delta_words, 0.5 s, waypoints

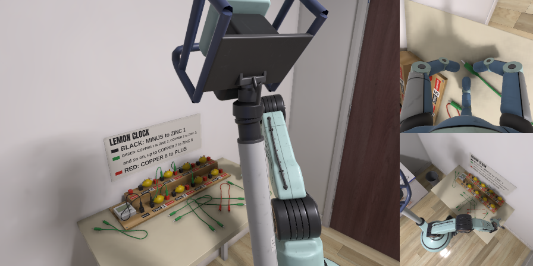R 229 680 1195, -26 84 47, 40 54 -74, 28, tips 0 -22 133, 19 11 132, -19 11 132. Base. Camera 697, -1 34 94, 100 4 0

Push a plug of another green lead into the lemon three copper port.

R left 2 down 17 away 4 ccw 1 open 1t500500500i501500500m500500500
